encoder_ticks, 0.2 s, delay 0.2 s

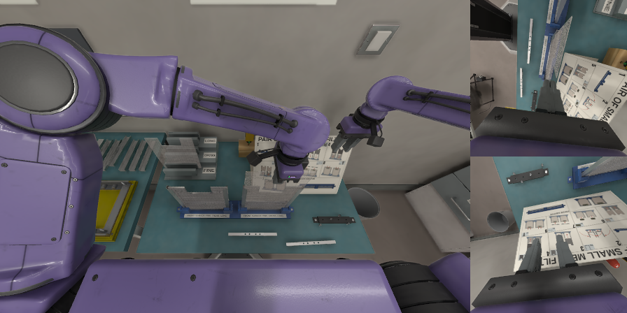R joints 157 56 17 106 -37 -87 49, 471 -376 1011, 0 0 -100, 0 100 0, 31. L joints 134 -7 69 96 -22 -79 16, 335 -127 1029, 0 0 -100, 100 0 0, 0. Torso joints 744. Base. Head 0 55. Camera 123 0 1449, 57 0 -82, 0 -100 0
3834,2682,2238,3254,1632,1062,2604,31,3575,1972,2837,3137,1798,1154,2230,0,744,0,0,2048,2049,2673

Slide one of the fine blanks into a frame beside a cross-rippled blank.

3835,2682,2237,3255,1633,1061,2605,31,3494,1921,2761,3163,1667,1295,2229,0,744,0,0,2048,2048,2673
